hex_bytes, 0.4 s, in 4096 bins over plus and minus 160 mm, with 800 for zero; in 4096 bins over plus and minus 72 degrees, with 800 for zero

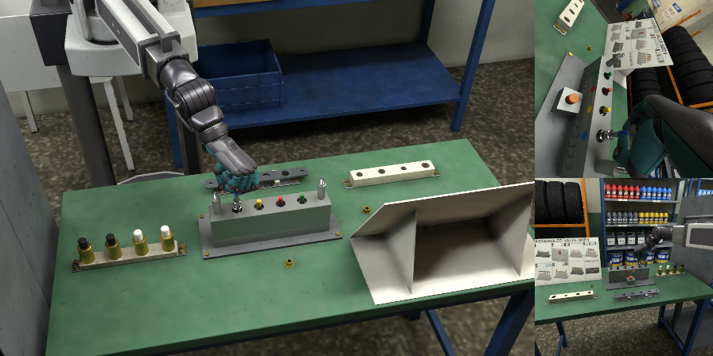R -81 867 887, -15 93 -32, 92 1 -40, 0, tips 18 37 104, 19 57 104, 7 32 71, -8 28 65, -17 31 57. Base. Camera 1014, -1 68 74, 100 1 0

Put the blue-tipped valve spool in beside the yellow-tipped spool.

8767FD94F800800800FFF80080080080080080080180D7F580280C7F8800800800800800800
